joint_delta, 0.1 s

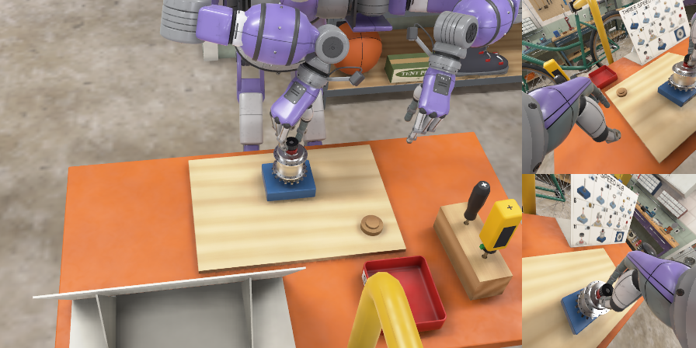R joints 151 19 -102 106 89 -108 134, 493 -61 154, 0 0 -100, 60 -80 0, 14, tips 16 27 124, 15 66 125, 7 44 63, -11 42 56. L joints 139 75 -87 125 88 -66 49, 473 201 158, -5 -26 -97, -98 17 0, 33, tips 15 -13 124, 15 -80 126, 6 -44 74, -10 -40 66. Torso joints 329. Camera 1424 -242 1119, -66 8 -75, 10 99 2

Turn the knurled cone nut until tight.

R506534503549460545415501t500499500i500501500m500500500r500500500 L500499500501499499502501t500500500i500500500m500500500r500500500
